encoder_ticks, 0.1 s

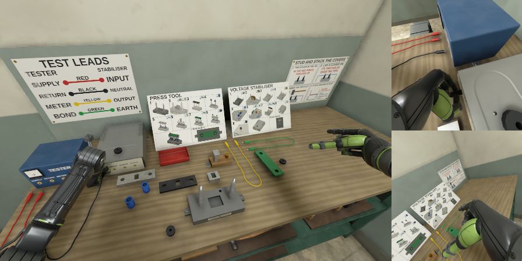R joints 58 91 -53 131 41 -48 132, 492 -331 315, 66 56 -50, 65 -76 0, 72, tips 15 -12 123, 15 106 124, 6 43 74, -10 40 66, -21 39 60. L joints 23 38 -10 90 15 -96 130, 517 458 25, 54 -12 -83, 38 -85 37, 0, tips 16 -36 105, 18 -58 108, 7 -45 62, -10 -43 56, -22 -42 51. Torso joints 468. Base. Camera 106 7 602, 80 7 -59, 9 -100 0
2709,3087,1445,3537,2509,1503,3550,72,15,-12,123,15,106,124,6,43,74,-10,40,66,-21,39,60,2310,2483,1936,3067,2218,951,3522,0,16,-36,105,18,-58,108,7,-45,62,-10,-43,56,-22,-42,51,468,0,0,2048

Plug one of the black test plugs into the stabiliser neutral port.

2709,3085,1445,3535,2509,1502,3549,71,15,-12,123,15,106,124,6,43,75,-10,40,66,-21,39,60,2320,2481,1933,3057,2217,956,3519,0,22,-58,91,23,-36,92,7,-45,63,-10,-44,56,-21,-41,52,468,0,0,2048
